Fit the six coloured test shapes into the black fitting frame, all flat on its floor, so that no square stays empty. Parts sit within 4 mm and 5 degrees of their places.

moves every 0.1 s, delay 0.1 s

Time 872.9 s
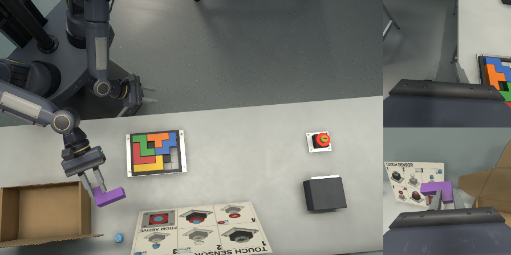C576 R436752263540539417409502458026e342709339 L467806364575565507510499400037e428716422

R536511508495482502500 L511502558501499499500
R534514511496481502500 L511503558
R530516514497481502500 L511503552
R528519516498481503500 L510503547
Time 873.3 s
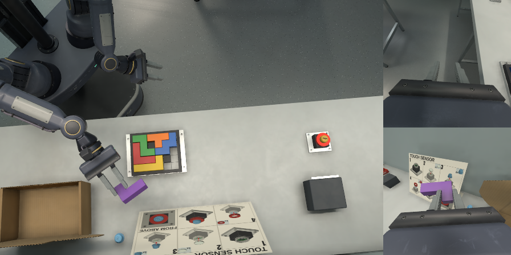C576 R451758267560536428424496435026e348711337 L472807388576565508510500401037e428711438

R526520518499481503500 L507502536
R523523520500482504500 L504501527
R521526522500482505500 L502500517
R518526522501482505500 L501499507
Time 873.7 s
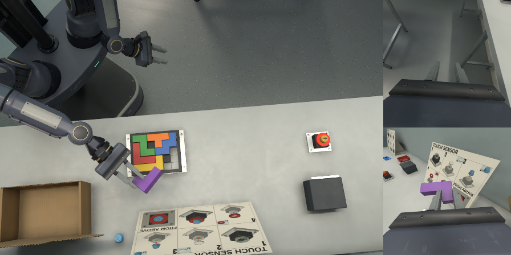C576 R460766273573538444442492419026e351713334 L474808401576565508510500401037e427709446

R517529522502482505500 L500499502
R516530521502482506500
R517533520503482507500
R517532519503483507500
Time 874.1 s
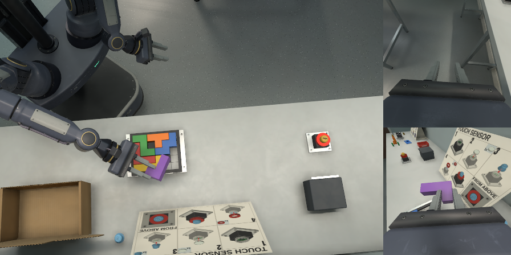C576 R468779282582546465466490406026e356716330 L475808403576565508510500401037e426709448

R517535517504483507500
R515537514505483507500
R512535511505485507500
R510534509504487507500
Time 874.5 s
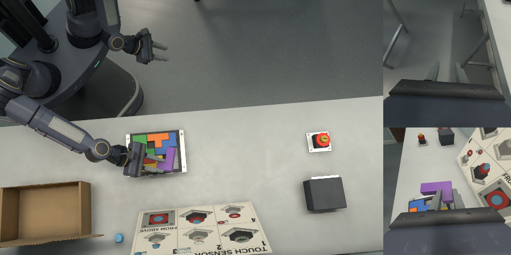C576 R476794289582556489491494401026e367722328 L475808403576565508510500401037e426709448

R507527508503491505500
R503521506503494504500
R500514504502496502500
R499507502
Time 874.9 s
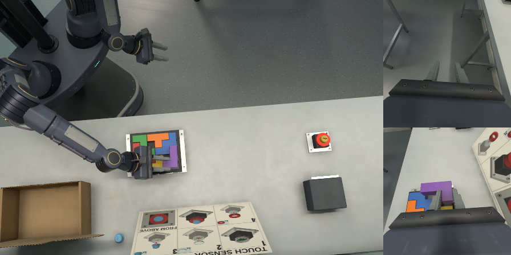C576 R479807293577563505507500400026e376730325 L475808403576565508510500401037e426709448

hold
hold
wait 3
R499498500 L499500500
hold
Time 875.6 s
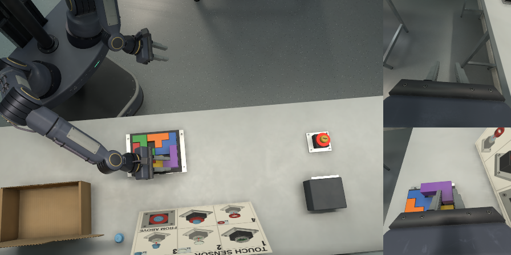C576 R479809293577563506508500400026e376730324 L475808403576565508510500401037e426709447

hold
hold
R499501500
R499505500
R499508501
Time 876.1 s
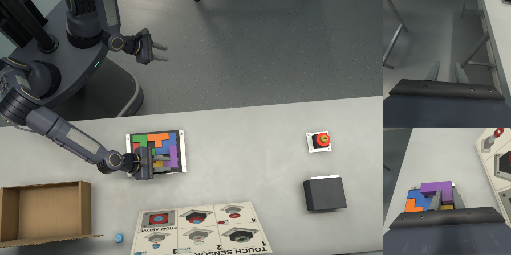C576 R479809293577563506508500400026e376731324 L475808403576565508510500401037e426709447

R499509501
R499509500
R499510500
R500509501
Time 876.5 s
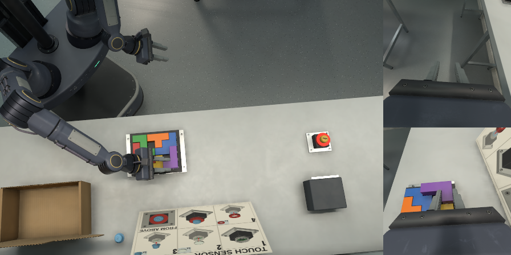C576 R479813293577563506508500400026e377732323 L475808403576565508510500401037e426709447

R500508501
R499507501
R499505500
R499502500
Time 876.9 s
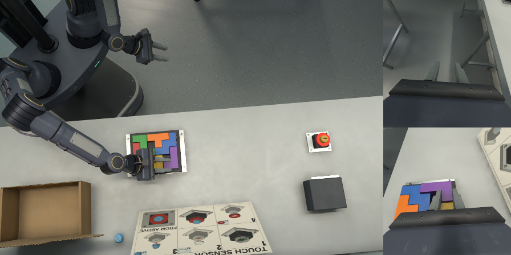C576 R479817293577563506508500400026e377735321 L475808403576565508510500401037e426709447

hold
R499499500500500501500
hold
hold
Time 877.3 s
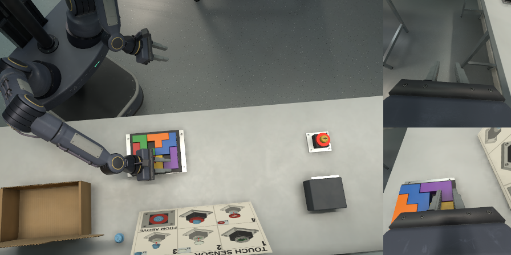C576 R479817293577564507508500400026e378735321 L475808403576565508510500401037e426709447

R500499501500500499515
R499499501500500499511
hold
hold
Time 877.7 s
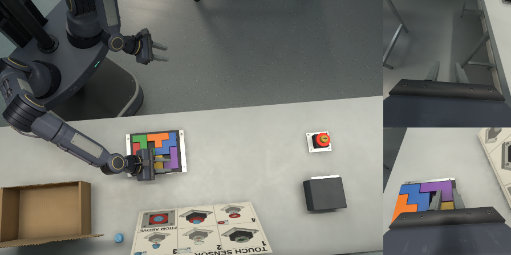C576 R479817293577563507508500400037e378735321 L475808403576565508510500401037e426709447

R499497500
R494488500
R487476500
R477464502
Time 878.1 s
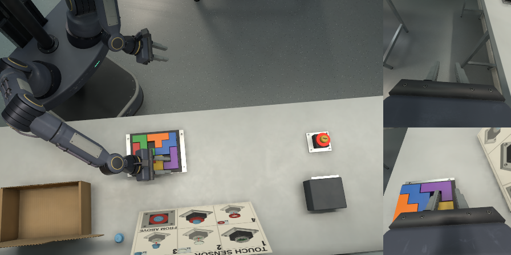C576 R477814292577563506508500400037e375731322 L475808403576565508510500401037e426709447

R471456504
R465455507
R462459509
R463465509
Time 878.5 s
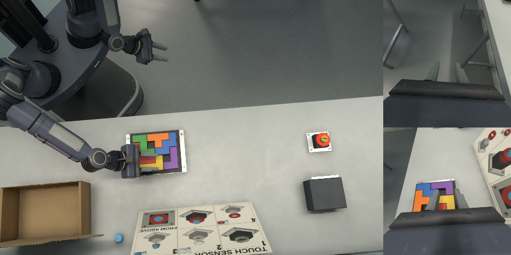C576 R464797294577563506508500400037e360718329 L475808403576565508510500401037e426709447

R467473507
R475480506
R482486505
R490492503
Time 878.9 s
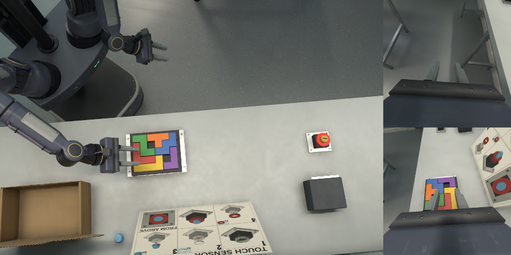C576 R452786297577563506508500400037e349712334 L475808403576565508510500401037e426709447

hold
hold
R500499501
hold
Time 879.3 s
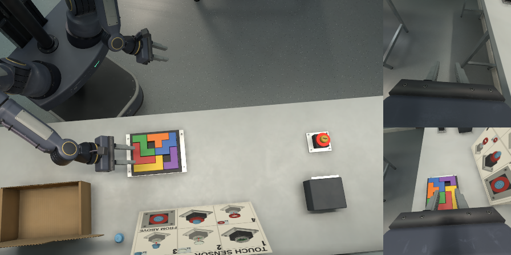C576 R450785297577563507508500400037e349712335 L475808403576565508510500401037e426709447

hold
hold
hold
hold
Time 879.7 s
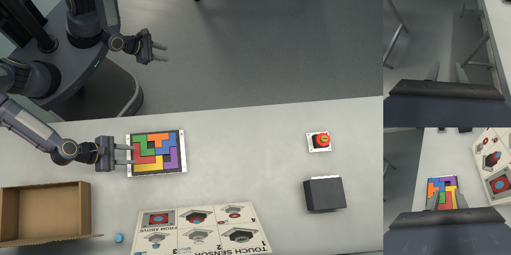C576 R451785297577563507508500400037e349712335 L475808403576565508510500401037e426709447

hold
hold
hold
hold
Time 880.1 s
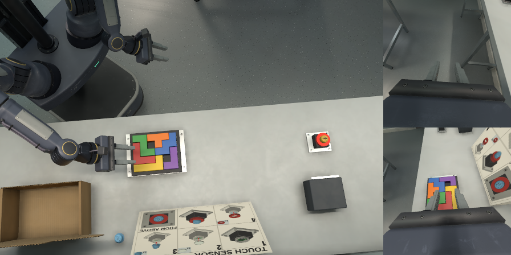C576 R451785297577563507508500400037e349712335 L475808403576565508510500401037e426709447

done
